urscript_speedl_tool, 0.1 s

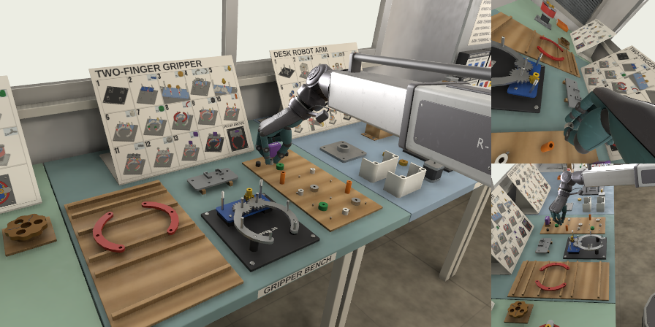R 87 442 844, 0 100 0, -100 0 -2, 5, tips 15 37 121, 24 58 122, 6 57 122, -8 29 70, -17 30 60. Base. Camera 510, 2 48 88, 100 -5 0

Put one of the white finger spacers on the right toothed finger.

speedl(in_tool([0.203, 0.074, -0.051, -0.02, 0.04, -0.55]), a=5)
rq_move(255)
set_thumb([0.010, 0.019, 0.001])
set_index([0.000, 0.000, 0.000])
set_middle([0.000, 0.000, 0.000])
set_ring([0.000, -0.003, -0.013])
set_little([0.006, 0.013, -0.007])
set_base([0.000, 0.000, 0.00])
